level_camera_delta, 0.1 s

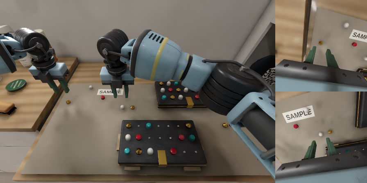R -68 373 345, 0 100 0, 100 0 1, 34. L -326 380 379, 0 100 -1, 100 0 -1, 34. Base. Head 0 46. Camera 476, 0 72 70, 100 0 0

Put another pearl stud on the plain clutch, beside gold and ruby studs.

R498500499500500500500 L498500499500500500500 B500500500 E500500
